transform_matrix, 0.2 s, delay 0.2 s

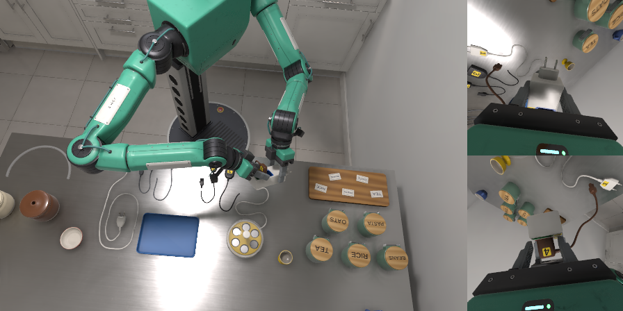R 587 -275 283, 55 48 -68, -83 30 -47, 52. L 622 -228 234, 34 -42 -84, 84 -27 48, 58. Camera 753 -627 1231, -26 32 -91, 74 68 2
right matrix: 0.026 -0.833 0.552 0.587 -0.823 0.296 0.485 -0.275 -0.567 -0.467 -0.678 0.283; gripper: 0.052
left matrix: 0.432 0.836 0.339 0.622 0.864 -0.275 -0.423 -0.228 -0.261 0.475 -0.841 0.234; gripper: 0.058

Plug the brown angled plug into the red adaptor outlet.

right matrix: 0.081 -0.820 0.567 0.574 -0.838 0.252 0.484 -0.291 -0.540 -0.514 -0.666 0.297; gripper: 0.092
left matrix: 0.438 0.836 0.330 0.622 0.858 -0.279 -0.432 -0.228 -0.269 0.472 -0.839 0.234; gripper: 0.048
